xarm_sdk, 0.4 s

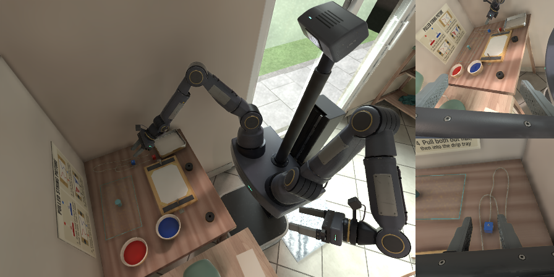R 646 -368 946, 78 3 -63, 4 -100 0, 38. L 215 315 1213, 56 -70 -44, -80 -32 -51, 110. Base. Camera 585 414 1891, -27 -58 -77, -91 41 2
right.set_servo_cartesian([645.9, -367.6, 945.8, 180.0, -50.9, 2.1])
right.set_gripper_position(293)
left.set_servo_cartesian([215.3, 315.0, 1212.8, -130.7, -47.9, -109.0])
left.set_gripper_position(850)
base.move(0.0, 0.0, 0.0)

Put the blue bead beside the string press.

right.set_servo_cartesian([653.7, -372.6, 939.6, 179.8, -50.1, 0.2])
left.set_servo_cartesian([214.4, 315.1, 1213.0, -130.5, -47.9, -109.2])
